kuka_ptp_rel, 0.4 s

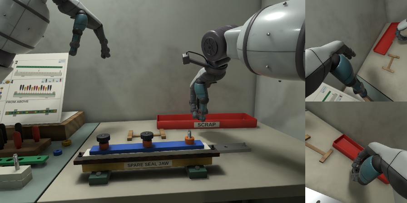R joints 104 31 -74 93 59 -64 26, 835 14 83, -1 -1 -100, 82 57 -2, 19, tips 21 38 153, 35 77 155, 9 77 154. L joints 79 45 -7 119 51 -115 27, 676 360 312, 0 0 -100, -100 0 0, 119, tips 21 13 152, 30 -130 154, 6 -130 154. Torso joints 360. Base. Camera 231 -173 242, 83 53 -17, 53 -85 -3

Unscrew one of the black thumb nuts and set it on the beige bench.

R: PTP_REL {A1 -3.01, A2 -0.52, A3 -1.96, A4 -1.95, A5 -2.80, A6 3.98, A7 0.09}
R: GRIP(4.2)
L: PTP_REL {A1 -0.11, A2 0.03, A3 0.08, A4 0.00, A5 0.02, A6 0.06, A7 -0.04}
